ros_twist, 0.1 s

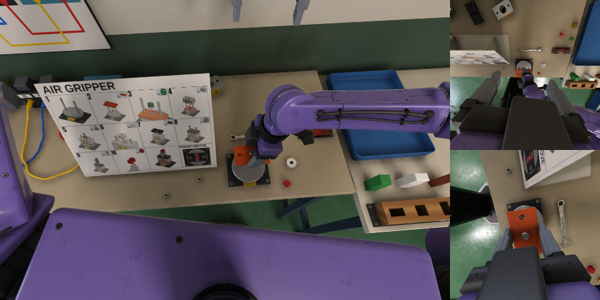R 351 -42 130, -5 24 -97, 98 18 0, 53. L 488 -29 430, 0 0 -100, 0 -100 0, 94. Base. Head 6 66. Camera 110 6 680, 41 4 -91, 10 -99 0

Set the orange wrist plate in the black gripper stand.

right_twist: {linear: {x: 0.001, y: -0.002, z: -0.018}, angular: {x: 0.00, y: 0.00, z: 0.00}}
right_gripper: {position: 0.043}
left_twist: {linear: {x: 0.000, y: 0.000, z: 0.000}, angular: {x: 0.00, y: 0.00, z: 0.00}}
left_gripper: {position: 0.094}
cmd_vel: {linear: {x: 0.000, y: 0.000}, angular: {z: 0.00}}
head: {pan: 0.00, tilt: 0.00}
